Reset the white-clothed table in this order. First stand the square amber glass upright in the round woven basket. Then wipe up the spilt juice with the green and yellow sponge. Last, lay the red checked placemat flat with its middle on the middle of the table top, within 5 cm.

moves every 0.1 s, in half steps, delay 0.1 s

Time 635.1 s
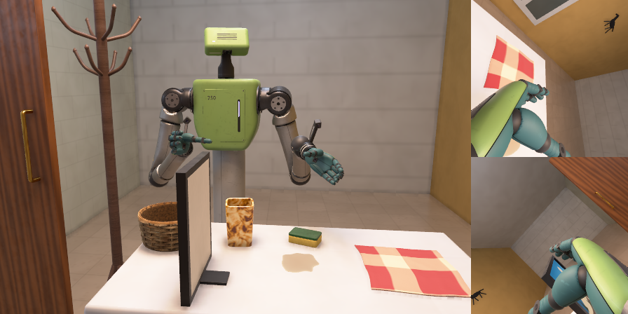C512 R466547541571488431431473433096t515488623i521606624m504606625r487607622l472604602e410606649 L566563526468493405415457532096t515512623i521394624m504394625r487393622l472396602e569604650

hold
Rt500499499i500502499
Rt500492497i500509496m500505498r500503499
Rt498485492i500516491m500513492r500510495l499505497
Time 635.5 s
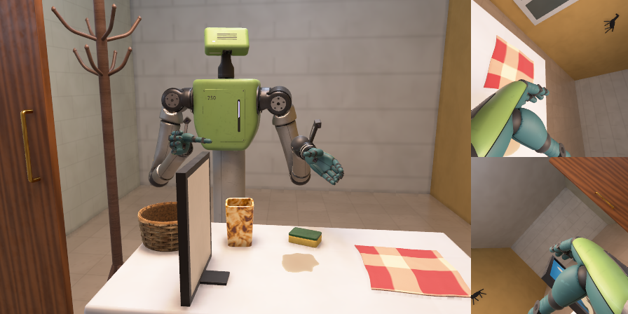C512 R466546541571488431431473433096t515488623i521606624m504606625r487607622l472604602e410606649 L566563526468493405415457532096t515512623i521394624m504394625r487393622l472396602e569604650

Rt499480487i500522484m500519487r500514491l499511492
Rt500483487i500518487m500518486r500520485l498518484
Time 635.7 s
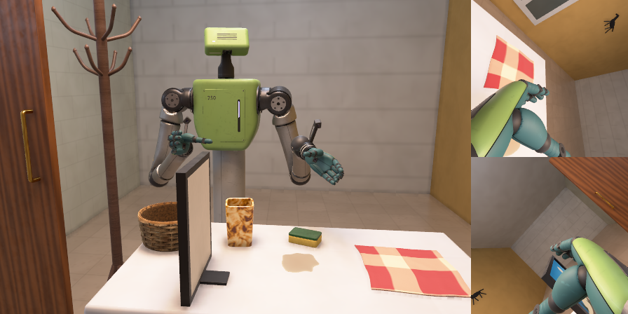C512 R466547541571488431431473433096t515481620i521611622m504611623r487610620l472605602e410606649 L566563526468493405415457532096t515512623i521394624m504394625r487393622l472396602e569604650

Rt499490490i500511489l499514487
Rt501495495m500506495r500510491
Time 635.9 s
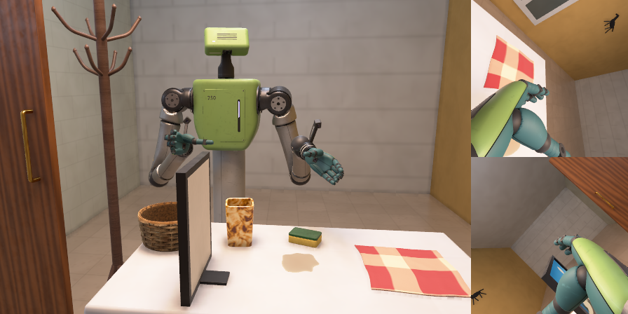C512 R466547541571488431431473433096t514468612i521625612m504624614r487621613l471615595e410606649 L566563526468493405415457532096t515512623i521394624m504394625r487393622l472396602e569604650

Rm500503498l499505494
hold
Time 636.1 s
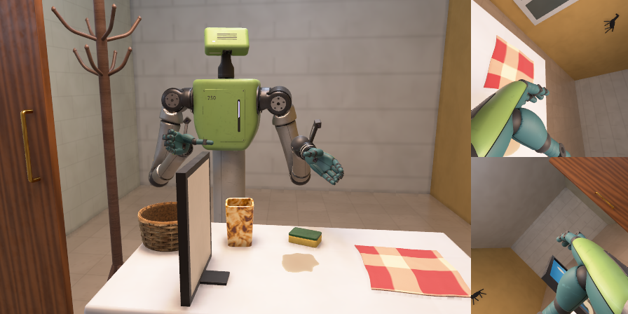C512 R466547541571488431431473433096t514464607i521629608m504629609r487629606l470622587e410606649 L566563526468493405415457532096t515512623i521394624m504394625r487393622l472396602e569604650

R502500498
R509504493504500502500
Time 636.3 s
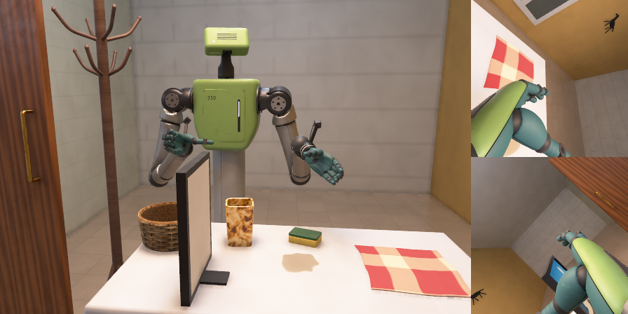C512 R466547541571489431431473433096t515464607i521630607m504630609r487631604l469625584e410606649 L566563526468493405415457532096t515512623i521394624m504394625r487393622l472396602e569604650

R522510483509500507500
R540520473515498512500
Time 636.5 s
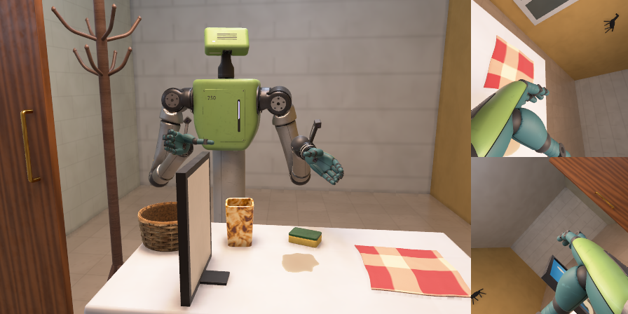C512 R466547540571490431431473433096t515463607i521630607m504630608r487631604l469625583e410606648 L566563527468493405415457532096t515512623i521394624m504394625r487393622l472396602e569604650

R557528467520496519500e504490436
R571536465527494528500e504486422
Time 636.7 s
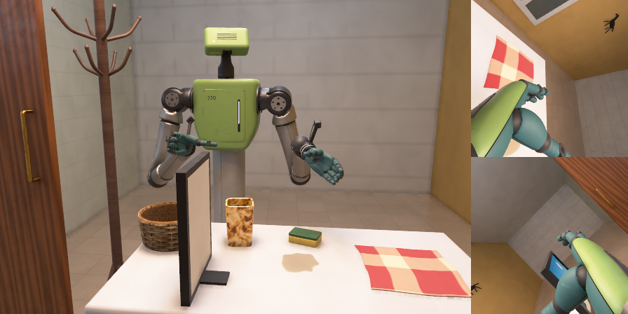C512 R470549537572496431433473431096t515463607i521630607m504630608r487631604l469625583e410605643 L566563526468493405415457532096t515512623i521394624m504394625r487393622l472396602e569604650

R583546468529490538500
R590558475532486551500
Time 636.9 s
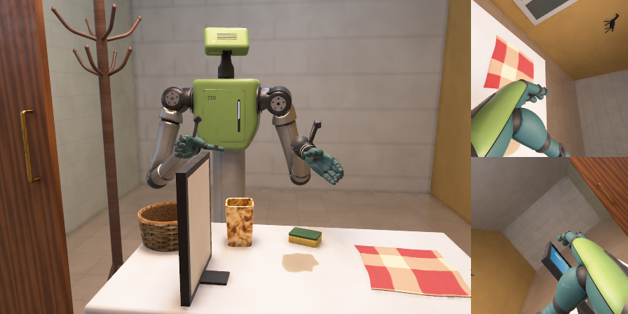C512 R478553534573509433437474427096t515463607i521630607m504631608r487631604l469625583e411604635 L566563527468493405415457532096t515512623i521394624m504394625r487393622l472396602e569604650

R584564489533484559500e501460401
R579570498534480567500e499450397
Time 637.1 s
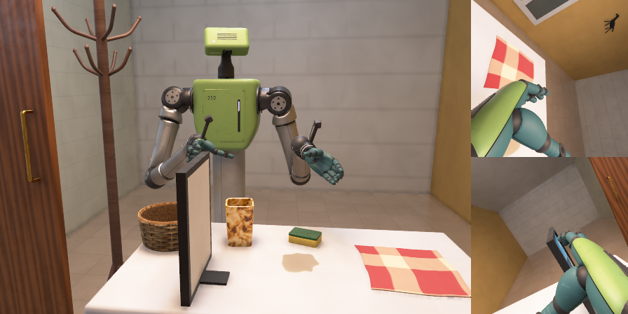C512 R488560531573530439445472421096t515463607i521630607m504631608r487631604l469625583e411601625 L566563526468493405415457532096t515512623i521394624m504394625r487393622l472396602e569604650

R561572508531480571500e500446405
R541570513527480570500e501444413
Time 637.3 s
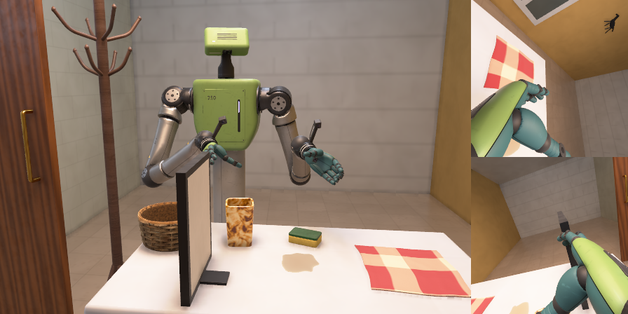C512 R496569531567554449458471414096t515463607i521630607m504631608r487631604l469625583e411596614 L566563526468493405415457531096t515512623i521394624m504394625r487393622l472396602e569604650

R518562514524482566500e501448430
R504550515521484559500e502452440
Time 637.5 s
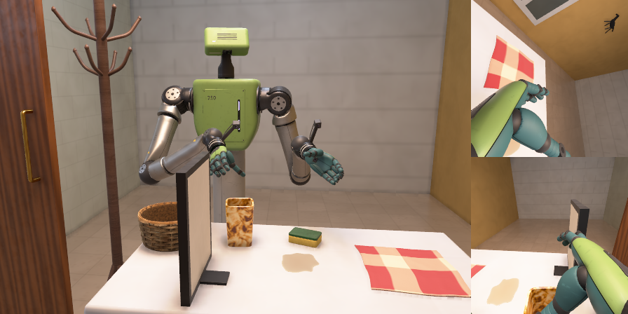C512 R501578533554574460473470408096t515463607i521630607m504631608r487631604l469625583e412590605 L566563526468493405415457531096t515512623i521394624m504394625r487393622l472396602e569604650

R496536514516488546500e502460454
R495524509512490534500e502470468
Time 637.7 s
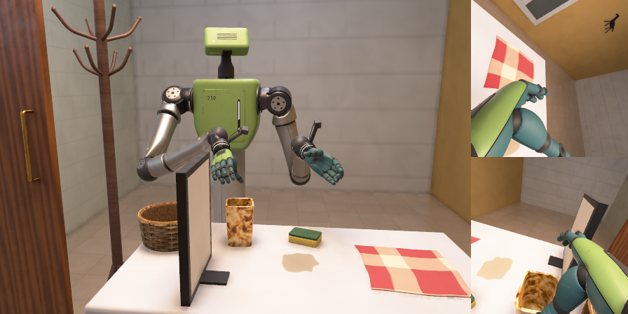C512 R501584535538587469485473405096t515463607i521630607m504631608r487631604l469625583e412585599 L566563526468493405415457532096t515512623i521394624m504394625r487393622l472396602e569604650

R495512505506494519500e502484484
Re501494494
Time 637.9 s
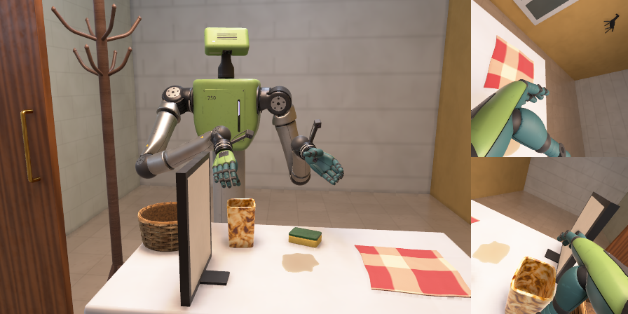C512 R500587537527593475493476403096t515463607i521630607m504631608r487631604l469625583e412581595 L566563526468493405415457532096t515512623i521394624m504394625r487393622l472396602e569604650

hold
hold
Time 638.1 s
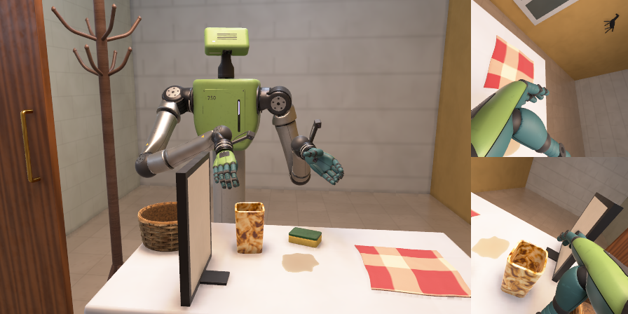C512 R500588537524594475495476403096t515463607i521630607m504631608r487631604l469625583e412581594 L566563526468493405415457532096t515512623i521394624m504394625r487393622l472396602e569604650

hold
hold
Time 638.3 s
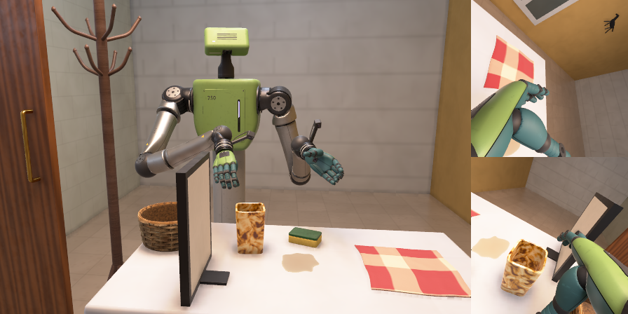C512 R500588537524594475495476403096t515463607i521630607m504631608r487631604l469625583e412581594 L566563526468493405415457532096t515512623i521394624m504394625r487393622l472396602e569604650

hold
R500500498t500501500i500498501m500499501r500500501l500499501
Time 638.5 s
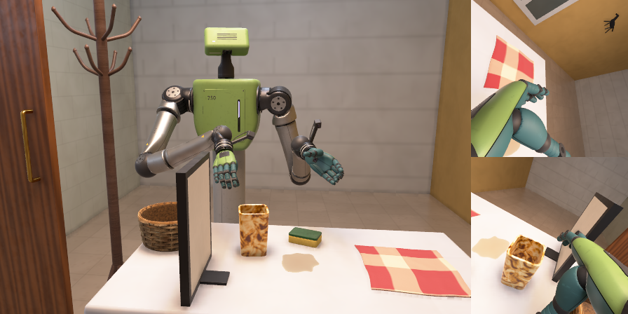C512 R500588537524594475495476403096t515463607i521630607m504631608r487631604l469625583e412581594 L566563526468493405415457532096t515512623i521394624m504394625r487393622l472396602e569604650

R506500489t500506506i500493506m500493506r500494506l502495506
R513500477t500511509i500489509m500489509r500489509l503491509
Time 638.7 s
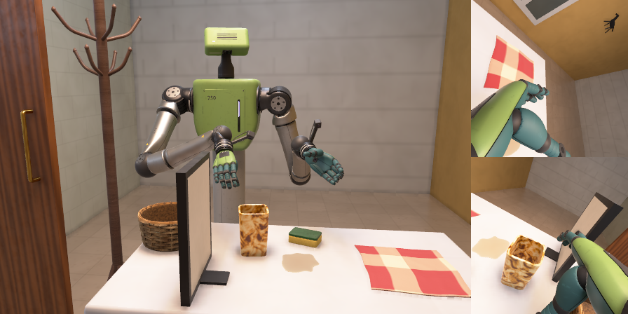C512 R500588537524594475494476403096t515463607i521630607m504630609r487631604l469625584e412581594 L566563526468493405415457532096t515512623i521394624m504394625r487393622l472396602e569604650

R524502457500498498500t500509506i500496502m500497500r500493505l502496505
R532504438501498496500t500499499i500498501m500498501r500498501l500500501
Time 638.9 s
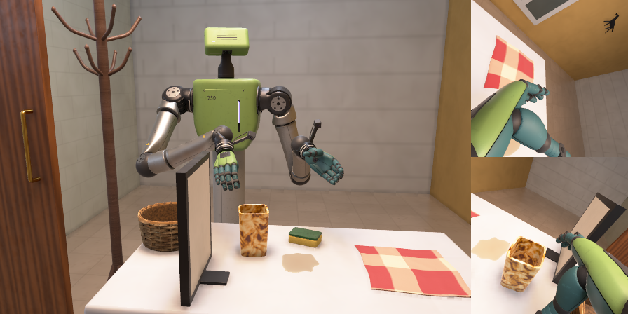C512 R501588535524594475494476403096t515468612i521624612m504625614r487626609l471621589e413580593 L566563526468493405415457532096t515512623i521394624m504394625r487393622l472396602e569604650

R534508428501498496500t500500499i500498502m500497502r500498502l500498502
R533512432499498496500i500498503m500497504e533482478
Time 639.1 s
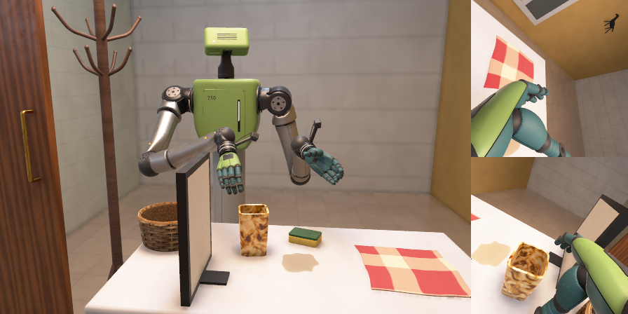C512 R504588528525594476495477403096t515472613i521622613m504624613r487623611l471620590e417579591 L566563526468493405415457532096t515512623i521394624m504394625r487393622l472396602e569604650

R527512447t500502502i500497503m500496503
R516510470498500498500i500498501
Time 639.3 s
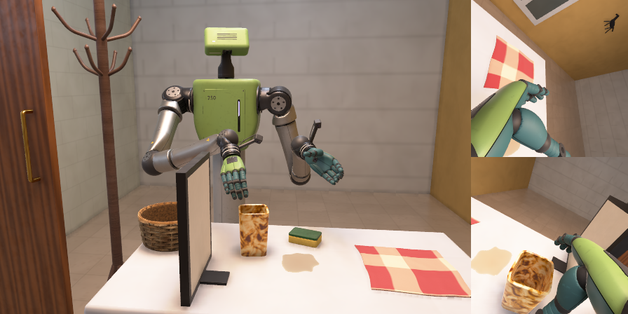C512 R508590521527593476496477403096t515471612i521621615m504621616r487621613l472615594e421577589 L566563527468493405415457532096t515512623i521394624m504394625r487393622l472396602e569604650

R508506487t500501501
Rt500502501
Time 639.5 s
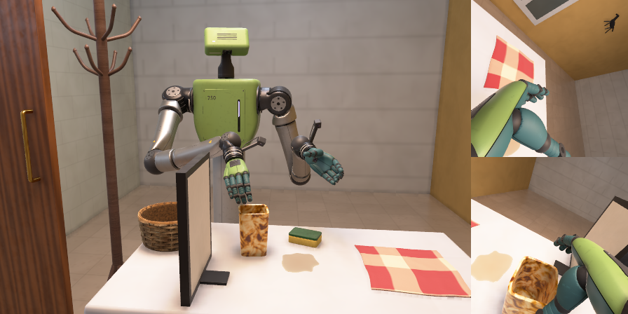C512 R510591517527593476496476403096t515472614i521620616m504620617r487620613l472614595e423576588 L566563526468493405415457532096t515512623i521394624m504394625r487393622l472396602e569604650

R500500500t500508504i500494503m500497501
Rt501521508i500488505m500493502
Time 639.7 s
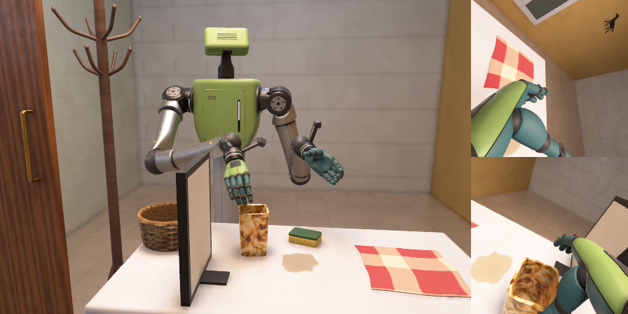C512 R510591517528593476495476403096t515473615i521619616m504619617r487620613l472614595e423576588 L566563526468493405415457532096t515512623i521394624m504394625r487393622l472396602e569604650

Rt500501501i500499501m500498502r500497502l500495504
R500506498t500499501i500499502m500498503r500494504
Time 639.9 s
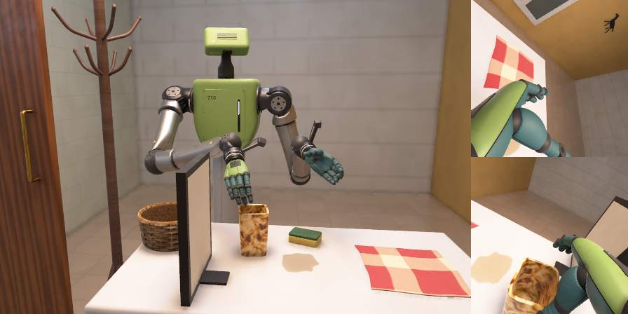C512 R510591517528593476495476403096t515481618i521613619m504616618r487620613l472614595e423576588 L566563526468493405415457532096t515512623i521394624m504394625r487393622l472396602e569604650

R502514498500498500500t499494499m500499503
R504528497500494500500t500500501i500497502m500496503r500495503
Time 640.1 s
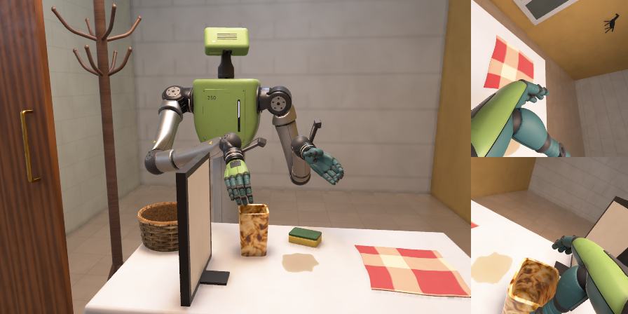C512 R510592516528593476495476403096t515481619i521614619m504616619r488618615l472610599e423576588 L566563526468493405415457532096t515512623i521394624m504394625r487393622l472396602e569604650

R505540495500494500500t500502501i500497502m500496502r500496502
R505544495500496500500t500505502m500499500r500497502
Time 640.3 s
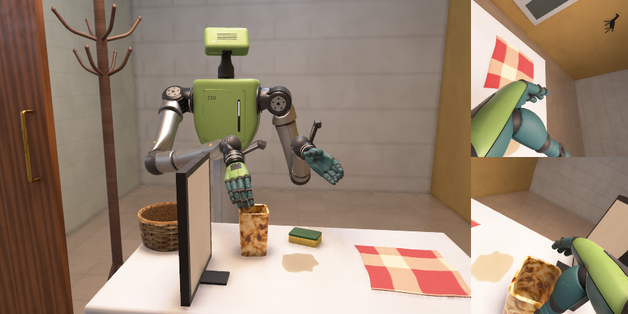C512 R511594516528593476497476403096t515480619i521613620m504614622r488614617l472608600e423577589 L566563527468493405415457532096t515512623i521394624m504394625r487393622l472396602e569604650

R506538497t500511503i500495502m500498500
R504528497500498500500t500501500i500499500
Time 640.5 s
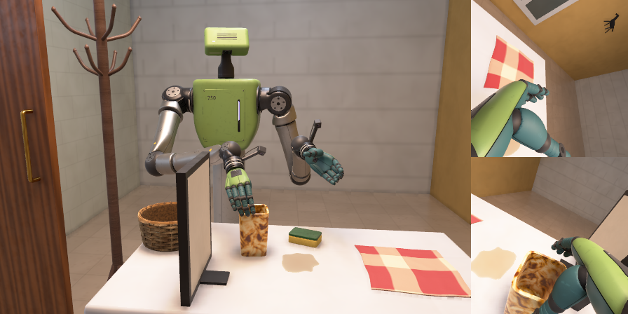C512 R512599516528593477499476403096t515482620i521611621m504612622r488612619l472608600e423578590 L566563526468493405415457532096t515512623i521394624m504394625r487393622l472396602e569604650

R502520498m500499501
hold
